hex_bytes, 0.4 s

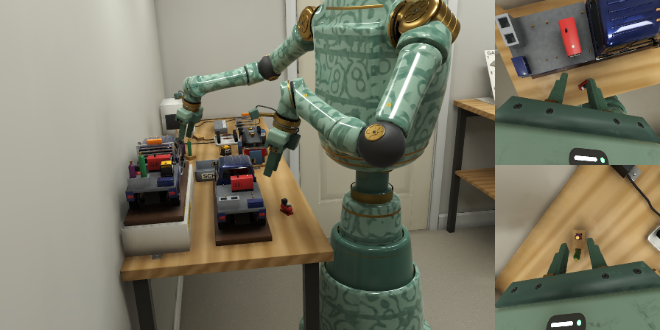R -269 459 1711, -29 94 18, 51 0 86, 36. L 40 406 1132, -31 94 12, 37 0 93, 37. Base. Camera 1348, -2 33 94, 100 6 0

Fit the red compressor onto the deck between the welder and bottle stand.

800800800800800800ACC5F38D08C36447C7CF7A24800800800
